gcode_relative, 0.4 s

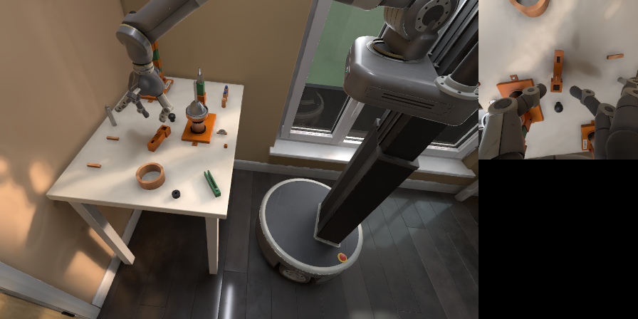R 759 221 893, 4 0 -100, 100 9 4, 44, tips 0 -35 175, 30 122 159, 0 32 178, -30 124 157. Base. Camera 254 767 1426, 18 -65 -74, -93 -35 8

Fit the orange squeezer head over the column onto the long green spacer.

G91 G1 X0.6 Y0.7 Z-46.0 A0.1 B0.1 C-1.0 S43.9
